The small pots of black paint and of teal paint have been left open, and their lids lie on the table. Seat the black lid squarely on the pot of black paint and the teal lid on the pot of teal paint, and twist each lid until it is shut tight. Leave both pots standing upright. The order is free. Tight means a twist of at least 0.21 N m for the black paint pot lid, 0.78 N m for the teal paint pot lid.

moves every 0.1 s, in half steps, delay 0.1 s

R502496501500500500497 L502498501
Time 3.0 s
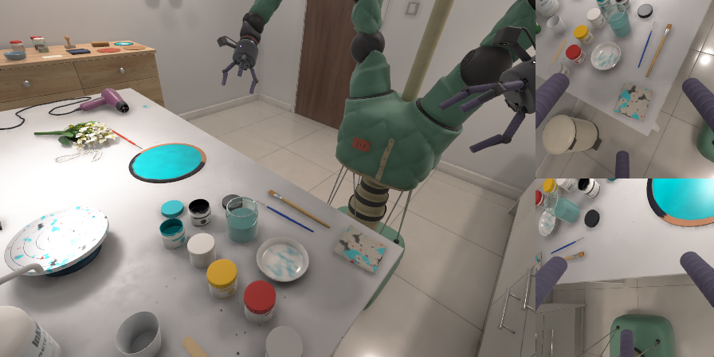C536 R476568473482568428408514536102e546463529 L586546358422563504497490599102e674455413

R502498494502498501500
R501502483504496501496
R499508459512492501500
R498514432518486504500
R494520404523480506500 L503496500
R492524384528476510496
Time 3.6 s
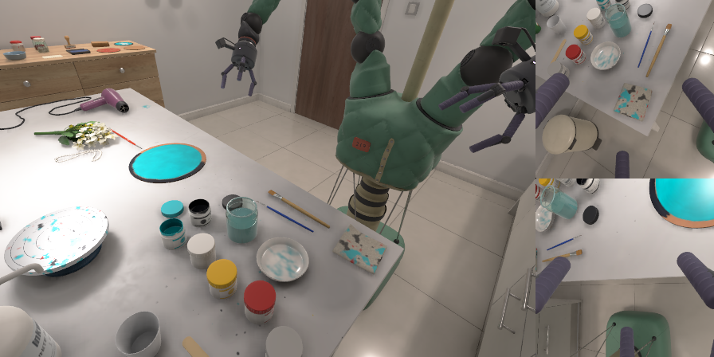C536 R476570466486572432406511532098e542464525 L586546358422563504497490599102e674455413

R491526373530476511500
R492528369529476515500
R490528367526476518500
R491528366525474520496
R490526365524474519500
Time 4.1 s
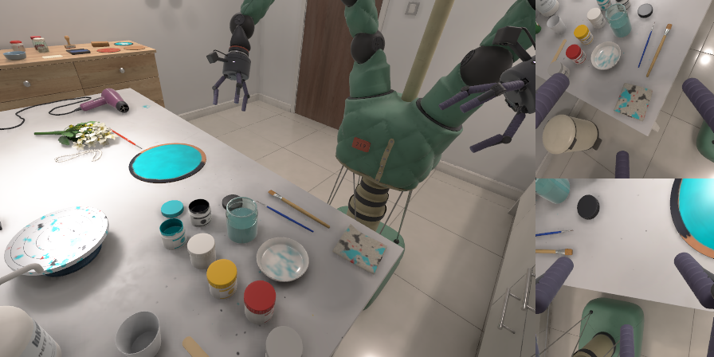C536 R474576439490584447401497515092e532468509 L586546358422563504497490599102e674455413

R490528365524474519500 L502498501
R489528366524474519500
R490528367524474519496
R489528369525476520500
R489528369527480521500
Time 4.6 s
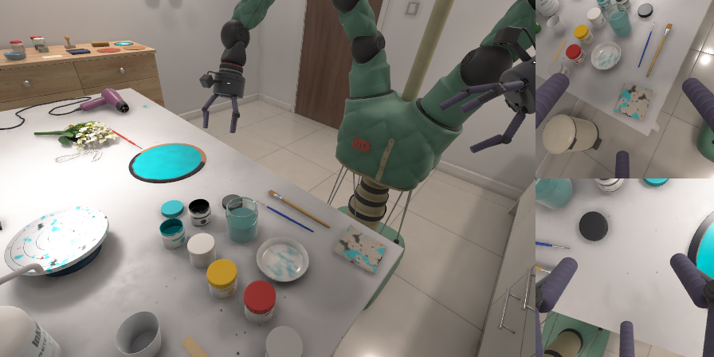C536 R471583410488591461402484493086e525478486 L586546358422563504497490599102e674455413

R487528368530482524500
R487528368531486525497
R485530374532490528500
R483536382529494528500
R482540404525496527500
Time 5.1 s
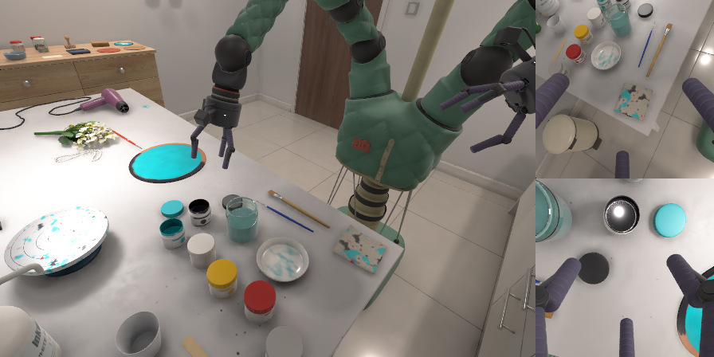C536 R468590382476595479407471477083e526495458 L586546358422563504497490599102e674455413

R480542428518498522500
R483540456510500516500
R486532479
R489520494
R493508502
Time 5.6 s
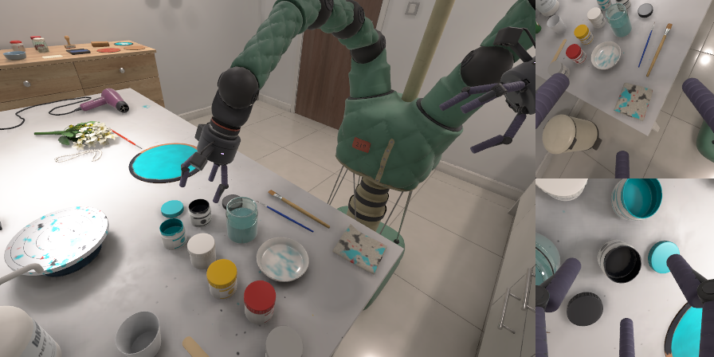C536 R465598369464593489411463472083e528510446 L587546358422563504497490599102e674455413

hold
hold
R500498503
hold
R500500503
R496506505
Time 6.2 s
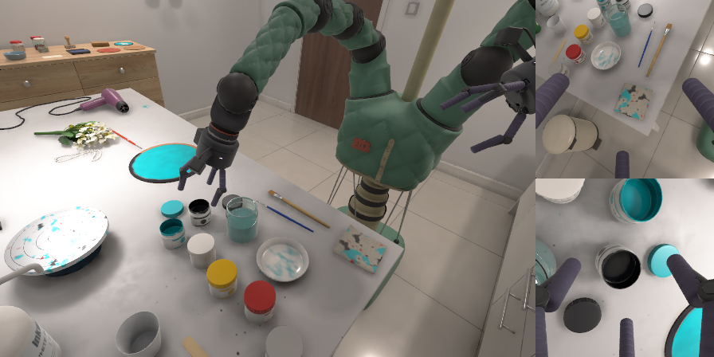C536 R464599369464593489411462472083e528510446 L587546358422563504497490599102e674455413

R492516507
R484532508
R477544510
R474554507
R473556505
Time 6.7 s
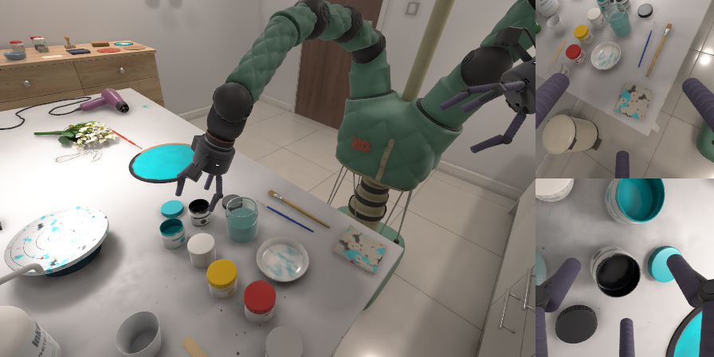C536 R460606370464593489411463472083e526517445 L586546358422563504497490599102e674455413

R478554498
R481548498
R486536499
R490524500
hold
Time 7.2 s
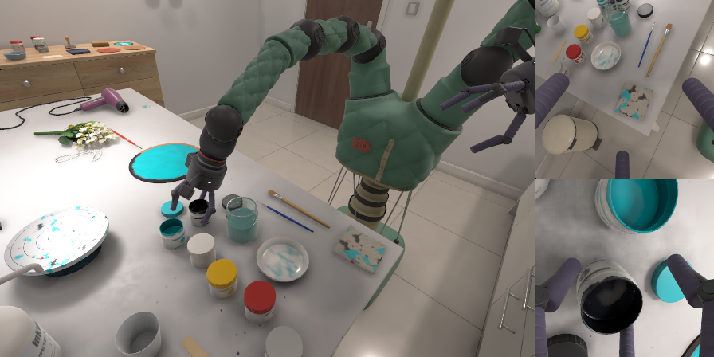C536 R456616369464593489411463472083e525528443 L586546358422563504497490599102e674455413

R499504502500500500460
R500498503500500500460
R500500503500500500460
hold
hold
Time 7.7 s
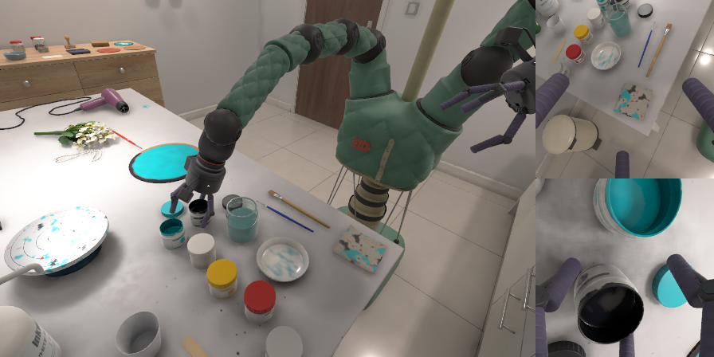C536 R456618369464593489411463472077e525529442 L586546358422563504497490599102e674455413

R500496503500500500460
R500496503500500500473
hold
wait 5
R502494504
R503492505
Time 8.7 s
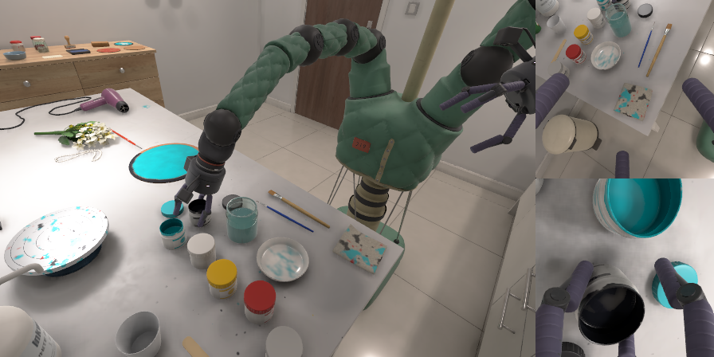C536 R456618369464593489411463472063e525530442 L586546358422563504497490599102e674455413

hold
hold
hold
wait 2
R502490504
R502482507
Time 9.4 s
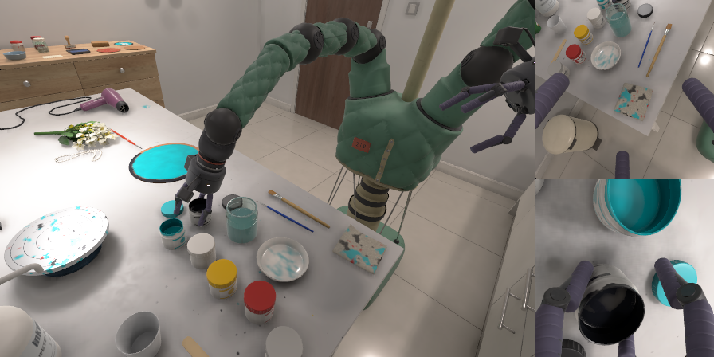C536 R456617369464593489411463472063e525529443 L586546358422563504497490599102e674455413

R504472514500496500500
R506464525500490500500
R507462546500482500500
R509464569498476499500
R515474588500468497500
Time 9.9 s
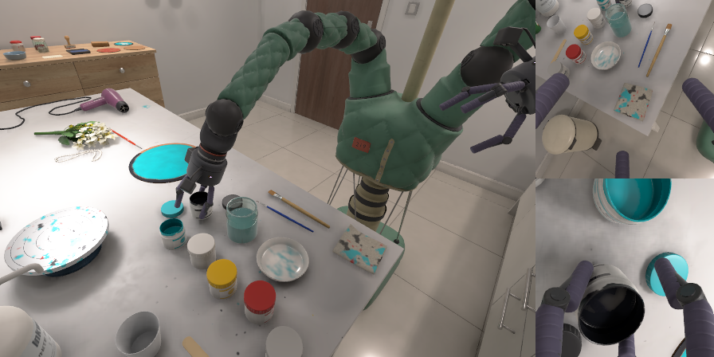C536 R457612373465593487414462467063e523516449 L586546358422563504497490599102e674455413

R517486600500464497500
R517500600501462498500
R516512596500466500500
R512520578500472500500
R510526559500478500500
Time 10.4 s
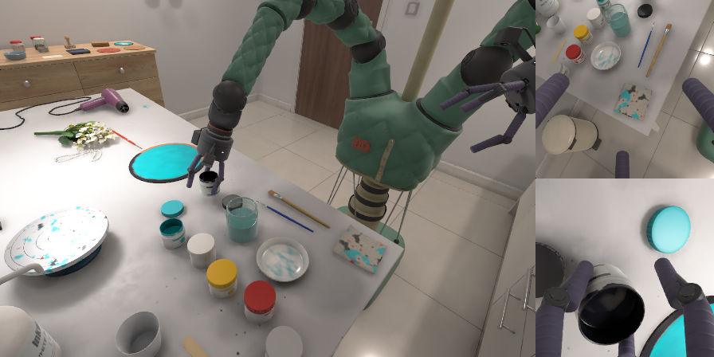C536 R460611393469593478425462446063e519502466 L586546358422563504497490599102e674455413

R507528536
R505526519500494500500
R504518508
R500508503500500500517
hold
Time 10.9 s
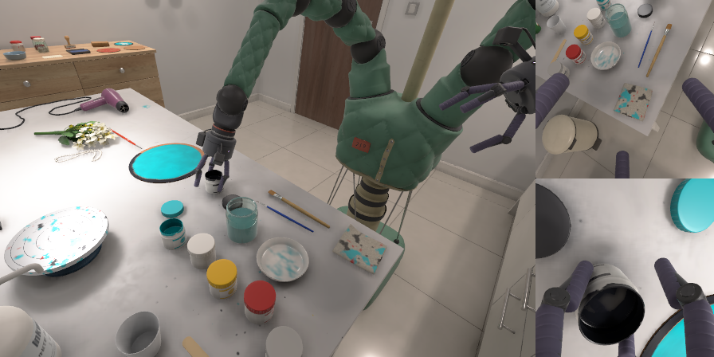C536 R461617399471593476429462440063e517503468 L586546358422563504497490599102e674455413

R502498501
hold
hold
hold
hold
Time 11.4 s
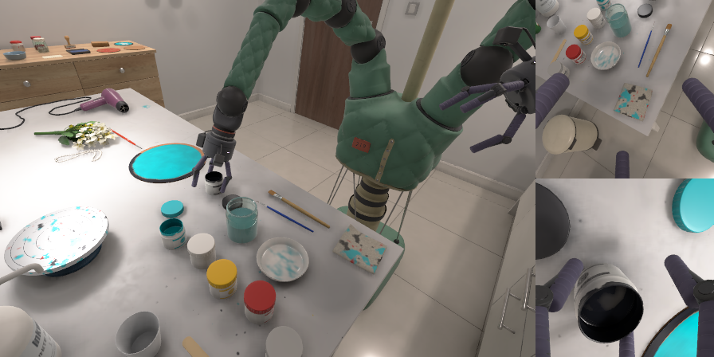C536 R461617399471593476429463440080e517503468 L586546358422563504497490599102e674455413

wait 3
R502498501
hold
hold
R503490502
R505480504
R509462507
R514448511500498500500
R517436514503490502500
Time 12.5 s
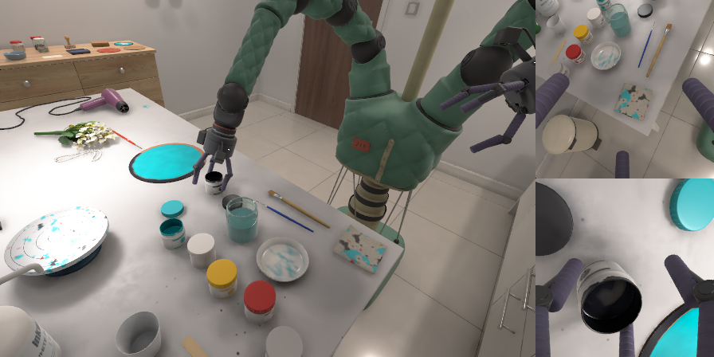C536 R462613400471593476429462440080e518500470 L586546358422563504497490599102e674455413

R521434512506476505500
R521442506514454511500
R522456502520432516500
R521472496528408522500
R522482492533392526500
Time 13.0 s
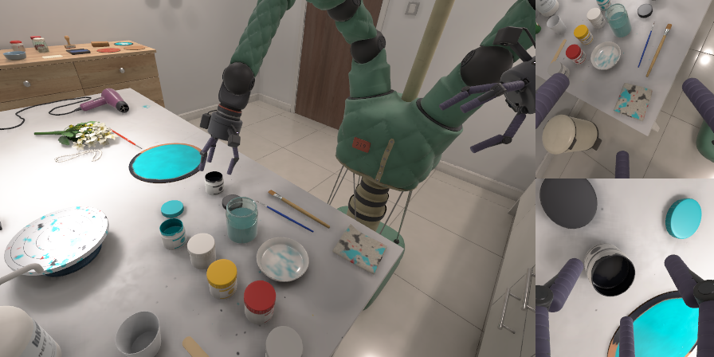C536 R466602401472593476458465416080e521491473 L586546358422563504497490599102e674455413

R521490489535384527500
R520492488536380529500
R520492488536380529500
R521490489536378529500
R521490489535378527500
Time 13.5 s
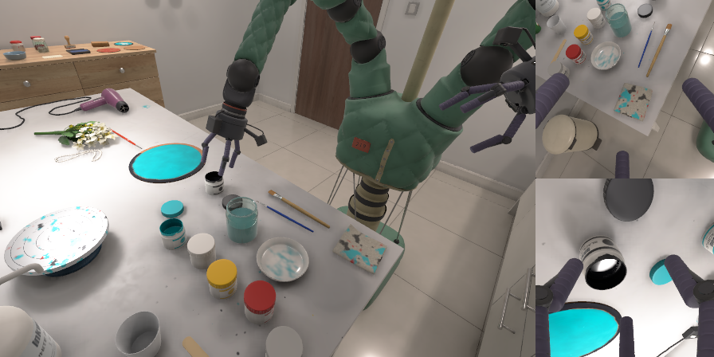C536 R470601398473593476544490411080e522489471 L586546358422563504497490599102e674455413

R521492489535378527497
R520492488533378529500
R520492488533378529500
R521490489532378528500
R523492487532378528500
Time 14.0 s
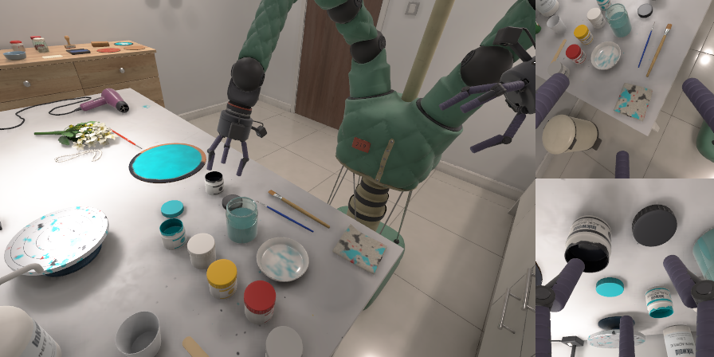C536 R475600395475594477596520480077e523487469 L586546358422563504497490599102e674455413

R521490489532376528500
R520490488532376528500
R521490489532376528500
R521492489530378526500
R520494488529380525500
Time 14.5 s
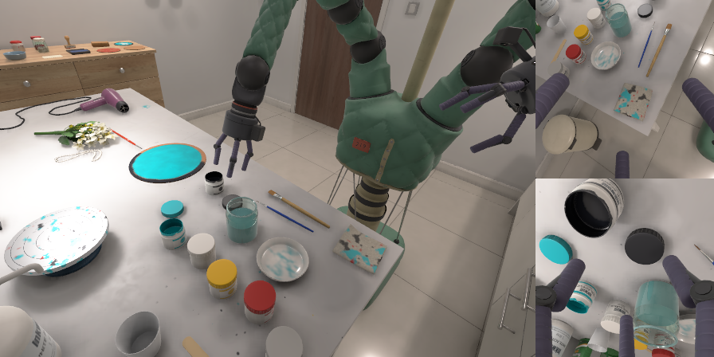C536 R479598392478595477567532567077e525486467 L586546358422563504497490599102e674455413

R517500488529386521500
R511512486529404508500
R502528484532424495500
R495544483535450482500
R491548483534472476500
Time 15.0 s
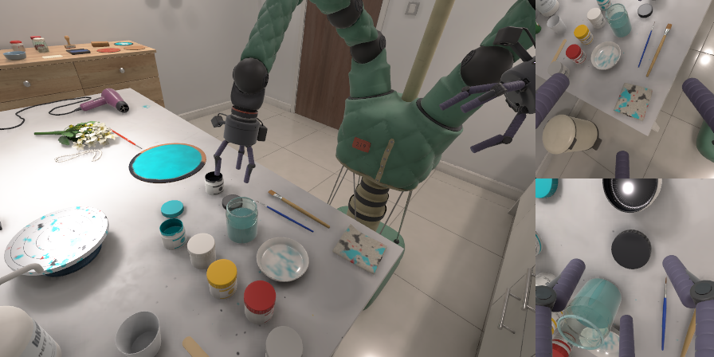C536 R481602389487598486509515599077e524493461 L587546358422563504497490599102e674455413

R491542488529488477500
R495530493519496482500
R498514499
hold
hold
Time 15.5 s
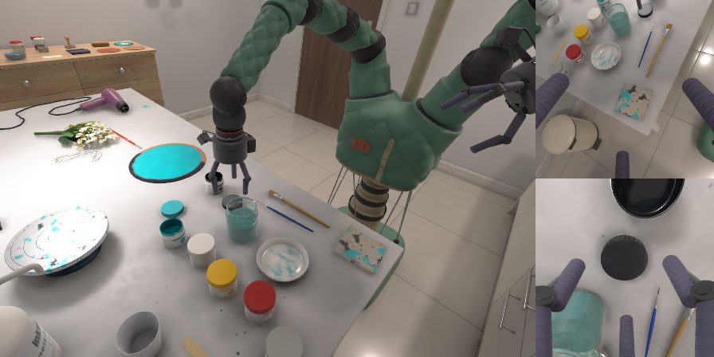C536 R479609387500600500504500600077e522507452 L586546358422563504497490599102e674455413

R500498503500500500500
hold
hold
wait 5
R499506502
R499518502
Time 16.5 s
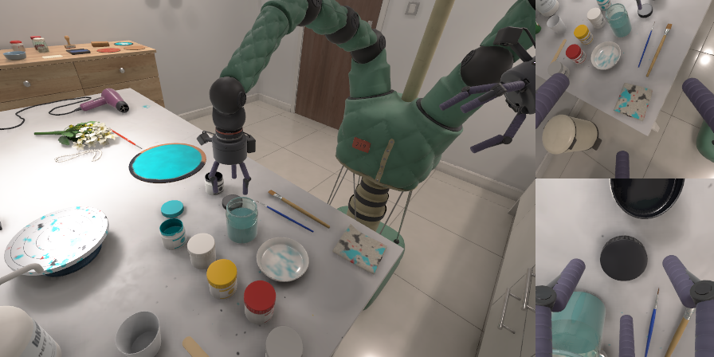C536 R479609387500600500504500600077e522507452 L586546358422563504497490599102e674455413

R499536502
R500548500
R502554501
R502550501
R502538501
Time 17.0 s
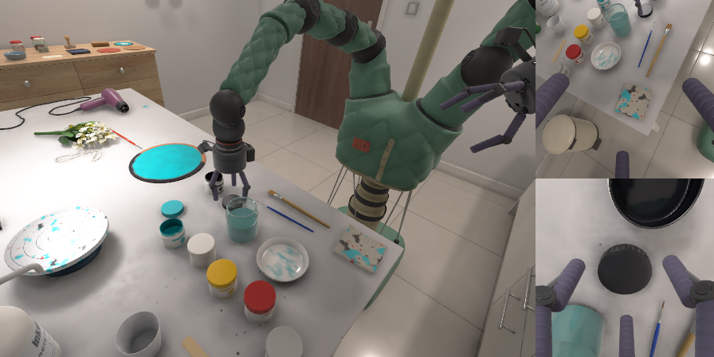C536 R479618387500600500504500600077e521514450 L586546358422563504497490599102e674455413

R502526501
hold
R500504503
hold
R500498503500500500460
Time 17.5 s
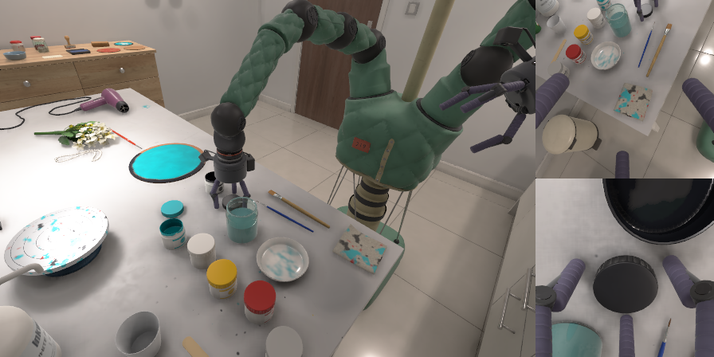C536 R479623387500600500504500600077e520516450 L586546358422563504497490599102e674455413

hold
hold
hold
hold
hold
hold
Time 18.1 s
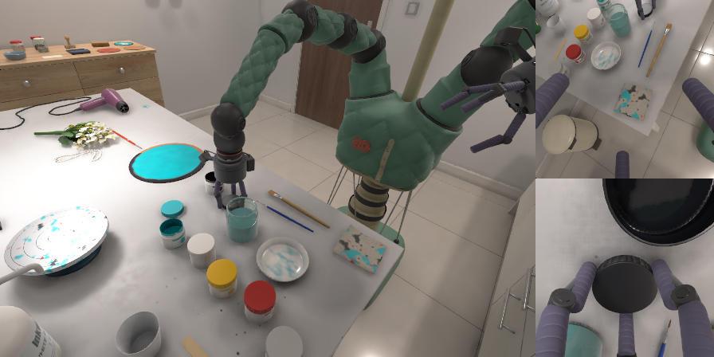C536 R479623387500600500504500600056e520517450 L586546358422563504497490599102e674455413

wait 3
R500488503
R500474503
R499450507500498500500
R494428513500496500500
R486408524500490500500
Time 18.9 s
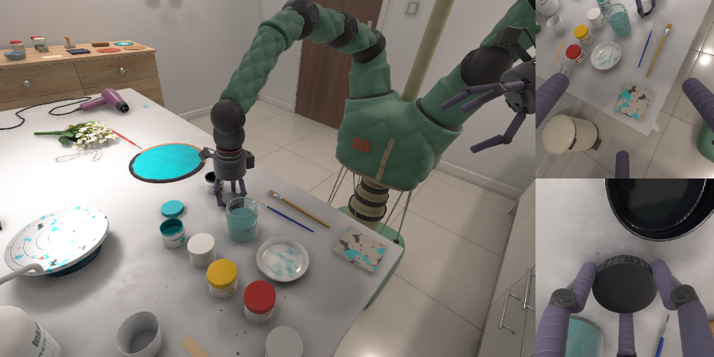C536 R479618387500600500503500600055e521512451 L586546358422563504497490599102e674455413

R477396535500484500500
R471400546500480500500
R469414552501478498500
R473440547501480498500
R477460538501484498500
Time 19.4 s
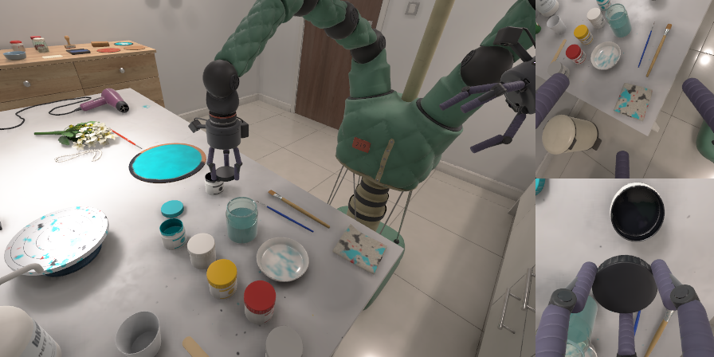C536 R474599395500600500491500600055e520499460 L587546358422563504497490599102e674455413

R487480523
R494488511500496500500
hold
hold
R496504505
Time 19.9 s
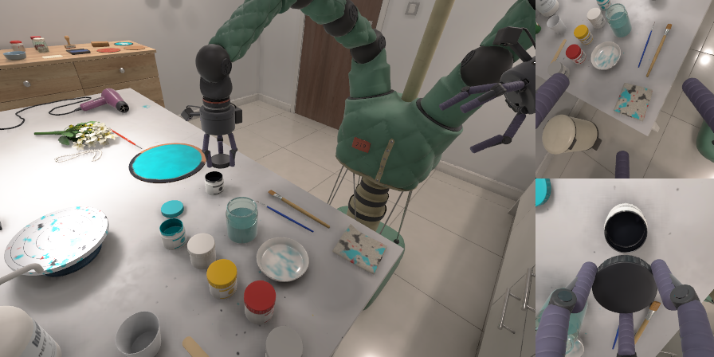C536 R471596398500600500486500599055e520498462 L586546358422563504497490599102e674455413

R489514507
R479530514
R471542518
R470548519
R475546516
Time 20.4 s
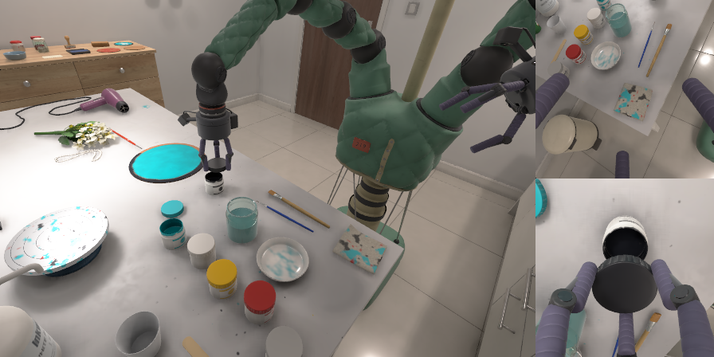C536 R467602401500600500486500599055e517503462 L586546358422563504497490599102e674455413

R484540510
R492532507
R498528503
R500524503
R502518501
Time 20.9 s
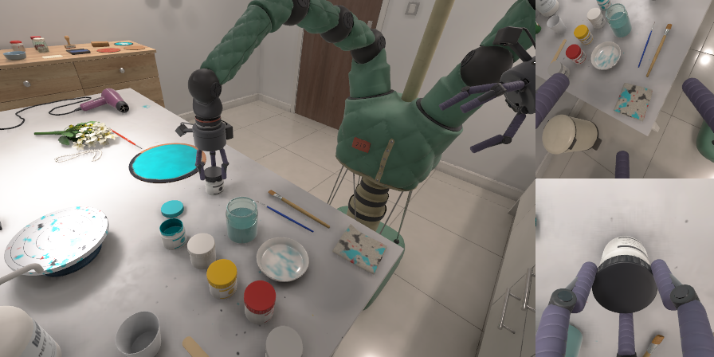C536 R465610402500600500486500599055e515508461 L586546358422563504497490599102e674455413

R502512501
hold
hold
hold
R502510504500516500500 L491504505496504502497
R502516504500536500500 L478510508490510503496
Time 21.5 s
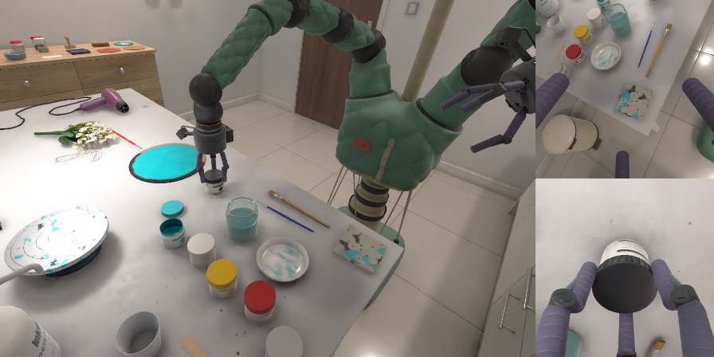C536 R465611402500600500486500599055e515509461 L586546358422563504497490599102e674455413

R503518505500574500500 L453524514481522505500
R503518505500608500500 L431534519471532508500
R503518505500632500500 L406548525462544513500
R502518504500642500500 L392556530454548517497
R503518502500644500500 L384562531451552520500
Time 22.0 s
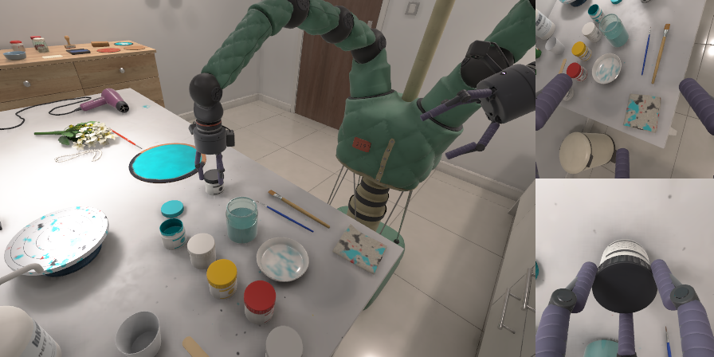C536 R465611402500600500548500587055e515510461 L574553361420560509518508598096e666460403

R503518502500644500500 L382564534450552522500
R505518504500644500500 L382564534449554523500
R503518505500644500500 L380564535449552526496
R503516505500644500500 L380562535449552529500
R503516505500644500500 L382562534451552530500
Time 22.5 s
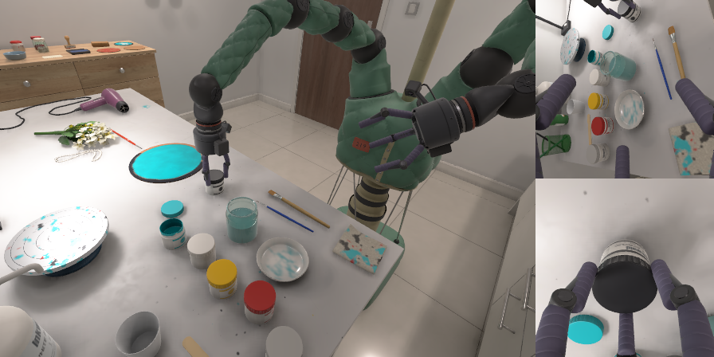C536 R465612402500600500600500502055e515510461 L549567368417552521548546575091e647474390

R503516502500644500500 L382562534450550532500
R503516502500644500500 L382562534450550534497
R503516502500644500500 L382564534452548538500
R503516505500644500500e492508497 L382562534452548541500
R503516505500644500500 L382564534454546545500
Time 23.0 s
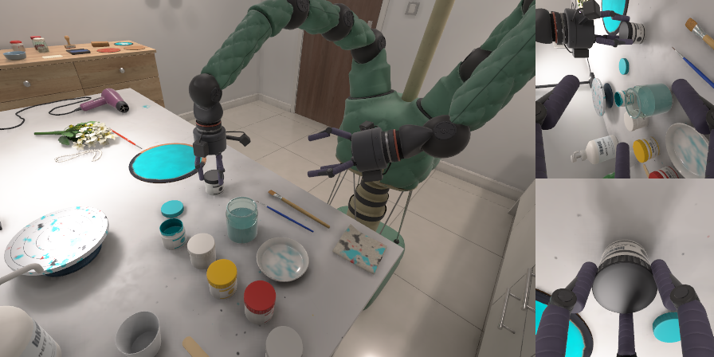C536 R465612402500600500552500415055e515510461 L524580374417542536553578533088e626494382

R503514505500644500500 L384560534456542547497
R505514504500646500500 L394556531460538545500
R505514504500646500500 L408548526463532540500
R505514504500644500500 L430536518472522532500
R505514504500636500500 L452524513481514524500
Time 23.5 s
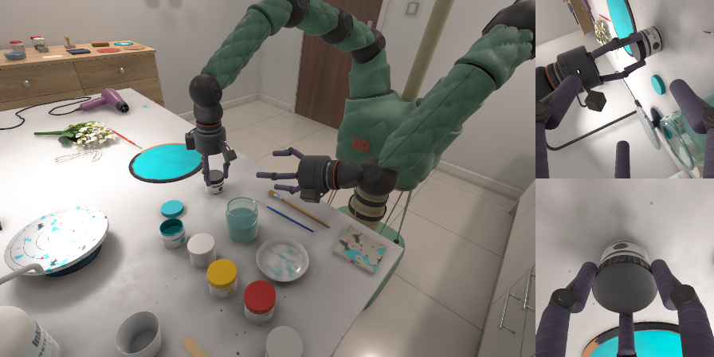C536 R465612402500600500452500412055e515509461 L501593381418529550530595493085e607517381

R505514504500598500500 L474510507489506514500
hold
hold
hold
R505514504500502500500
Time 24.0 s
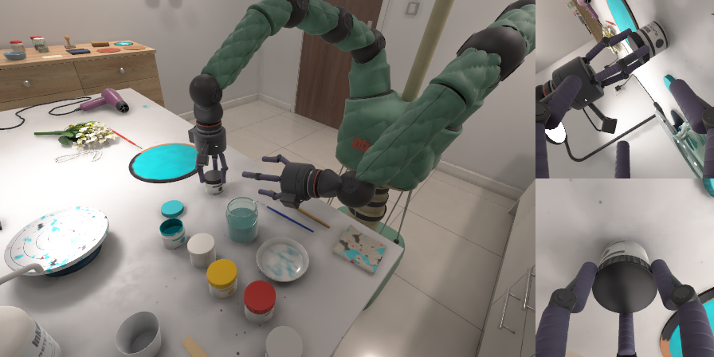C536 R464612402500600500414500449055e515509461 L496596382418526551522597486085e604521381

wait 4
L502496501
hold
hold
L502496501
hold
hold
R505508504 L495496503
R503502502 L489496507
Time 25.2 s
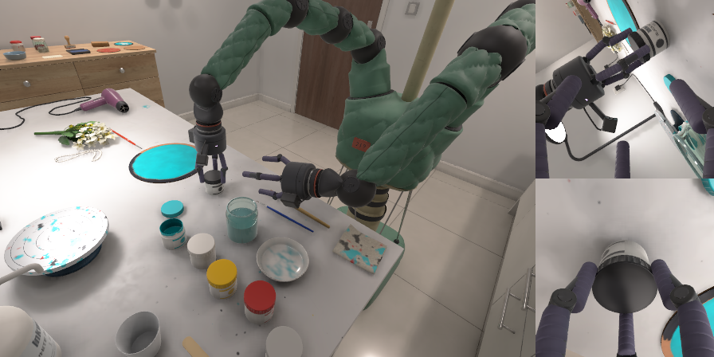C536 R464612402500600500414500450055e515509461 L497595382418526551522597486085e604521381

R503486502 L478498515
R503464502 L467498522
R502434501 L455498531
R502408501 L450496534
R502394501 L445496538
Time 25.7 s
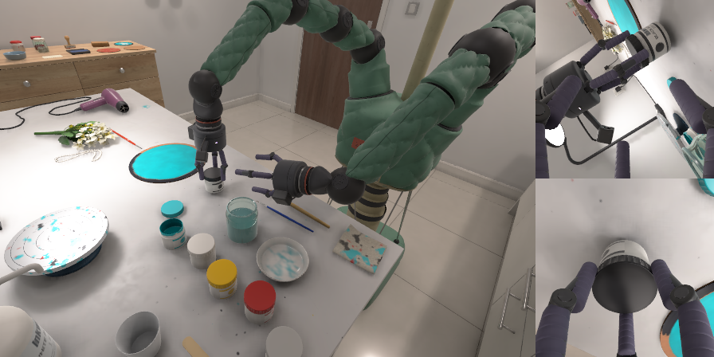C536 R464606402500600500414500449055e516504463 L490596386418526551522597486085e600523384

R503392500 L443496539500500500497
R503398500 L441498540500500500497
R503412500 L440496537
R504434501 L439496541
R503454500 L441496540
